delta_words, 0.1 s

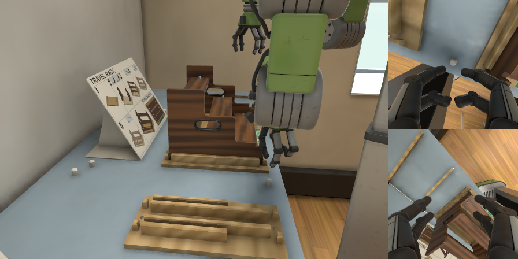R 229 162 1292, 0 100 0, 65 0 -76, 82, tips 18 -49 146, 18 49 147, -18 49 147, -18 -49 147. L 222 380 715, 2 99 -11, -18 11 98, 27, tips 18 21 137, 18 -22 146, -18 -11 109, -18 11 108. Base. Camera 458, 0 38 93, 100 0 0

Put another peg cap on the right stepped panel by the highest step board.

R right 0 tipaway 0 open 1t500499500i500500500m500500500r500499500 L right 3 down 28 near 7 tipaway 0 open 1t500500499i500500500m500499500r500500500 B500500500
